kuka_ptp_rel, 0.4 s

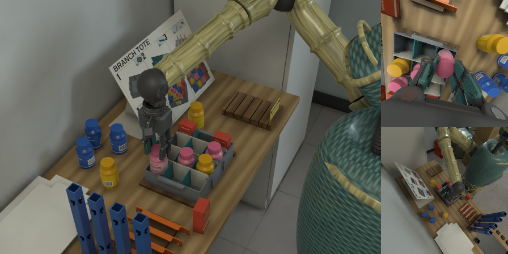R joints 124 7 72 100 -58 -73 -20, 592 212 144, 0 0 -100, 97 24 0, 38. Torso joints 465. Base. Camera -201 927 1187, 50 -54 -67, -74 -67 -1

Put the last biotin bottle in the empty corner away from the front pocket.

PTP_REL {A1 -1.45, A2 -0.65, A3 -1.79, A4 1.07, A5 -1.71, A6 2.40, A7 0.99}
GRIP(47.7)
